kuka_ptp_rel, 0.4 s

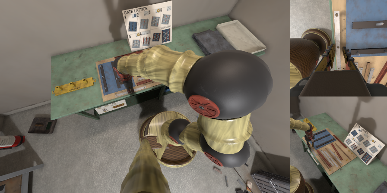R joints -42 -16 45 102 -1 48 -63, 353 284 52, 1 -1 -100, 96 27 1, 29. Torso joints 32. Base. Camera 29 191 717, 36 -2 -93, -6 -100 0

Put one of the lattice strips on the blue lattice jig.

PTP_REL {A1 0.10, A2 0.76, A3 1.27, A4 0.34, A5 0.35, A6 -2.57, A7 0.17}
